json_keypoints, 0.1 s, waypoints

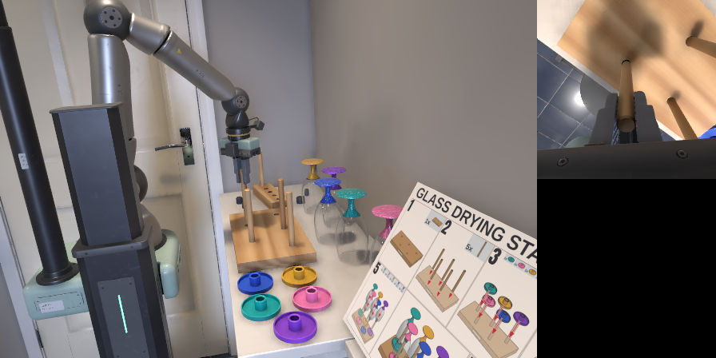R 156 -308 177, 0 0 -100, -72 -69 0, 15. Base. Camera -923 -211 489, 95 -15 -28, -18 -98 -8
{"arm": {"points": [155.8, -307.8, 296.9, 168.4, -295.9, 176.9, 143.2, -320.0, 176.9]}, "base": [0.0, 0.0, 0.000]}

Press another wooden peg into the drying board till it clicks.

{"arm": {"points": [155.3, -306.5, 295.2, 163.1, -300.1, 175.2, 148.7, -314.1, 175.2]}, "base": [-0.7, 0.0, 0.000]}
